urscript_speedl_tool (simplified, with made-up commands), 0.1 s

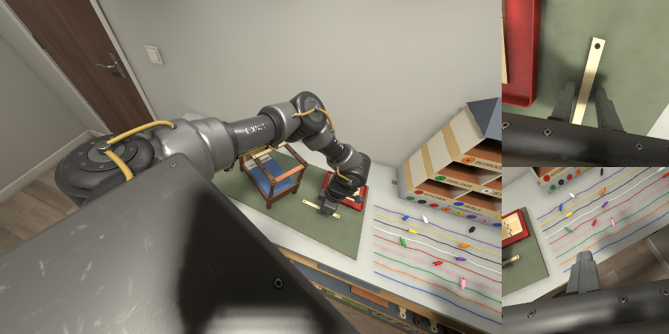R 538 437 -1, 37 82 44, 76 1 -65, 0. L 303 708 312, 0 100 0, -47 0 -88, 30. Base. Head 46 53. Camera 1532, 0 80 60, 100 0 0

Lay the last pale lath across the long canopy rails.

right: speedl(in_tool([0.000, 0.000, 0.000, 0.00, 0.00, 0.00]), a=5)
right: rq_move(255)
left: speedl(in_tool([0.004, 0.000, 0.000, -0.03, -0.01, 0.00]), a=5)
left: rq_move(249)
set_base([0.000, 0.000, 0.00])
set_head([0.00, 0.00])
